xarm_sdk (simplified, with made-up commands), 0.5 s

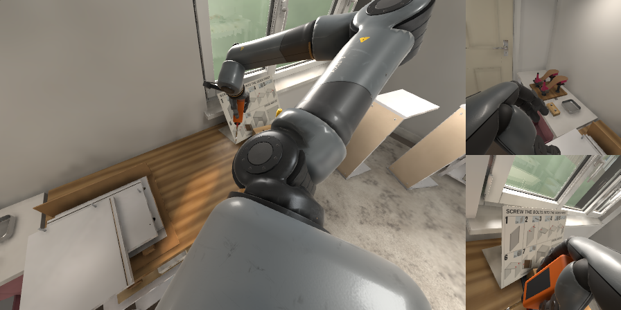R 335 -625 1070, 4 -3 -100, 4 -100 3, 34, tips 1 22 121, 25 68 124, 6 76 125, -14 68 121. L 522 168 1137, 52 -48 -71, -68 -74 0, 49, tips 17 -14 124, 27 -80 125, 6 -80 125, -16 -81 121. Base. Head -64 49. Camera 84 -71 1485, 28 -59 -76, -90 -43 0
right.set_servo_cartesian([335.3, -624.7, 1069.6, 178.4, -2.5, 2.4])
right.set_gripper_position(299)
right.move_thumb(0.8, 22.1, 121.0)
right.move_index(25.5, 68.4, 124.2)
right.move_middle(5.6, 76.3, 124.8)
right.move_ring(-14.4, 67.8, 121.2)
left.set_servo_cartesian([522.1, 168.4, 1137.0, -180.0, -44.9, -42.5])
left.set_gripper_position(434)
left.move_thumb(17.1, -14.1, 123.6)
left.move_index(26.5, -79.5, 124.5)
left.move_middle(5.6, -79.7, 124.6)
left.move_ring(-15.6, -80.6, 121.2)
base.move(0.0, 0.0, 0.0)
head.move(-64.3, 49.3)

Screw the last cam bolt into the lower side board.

right.set_servo_cartesian([406.8, -520.3, 1070.3, 178.2, -2.3, 14.4])
right.set_gripper_position(167)
right.move_thumb(10.7, 54.1, 112.1)
right.move_index(24.6, 50.0, 118.3)
right.move_middle(5.6, 63.2, 120.9)
right.move_ring(-14.4, 66.1, 121.1)
left.set_servo_cartesian([521.7, 168.8, 1137.1, -180.0, -44.9, -42.5])
left.set_gripper_position(435)
left.move_thumb(17.1, -14.1, 123.7)
left.move_index(26.3, -79.7, 124.5)
left.move_middle(5.6, -79.9, 124.6)
left.move_ring(-15.9, -80.9, 121.2)
head.move(-64.2, 49.3)
